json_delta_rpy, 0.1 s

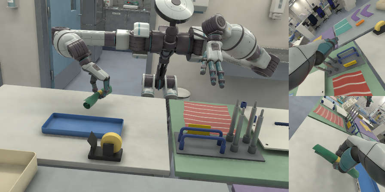R 571 -399 902, -1 0 -100, 43 90 0, 11, tips 21 40 152, 30 71 154, 6 71 155. L 761 93 1078, 0 0 -100, -100 -2 0, 35, tips 72 -128 92, 38 -177 119, 6 -189 125. Base. Camera 1891 -270 1459, -92 7 -39, 4 100 8

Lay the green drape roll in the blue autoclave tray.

{"right": {"position": {"x": 19.0, "y": -3.2, "z": -0.6}, "rotation": {"roll": 0.1, "pitch": 0.3, "yaw": -6.1}, "grip": 0.00}}
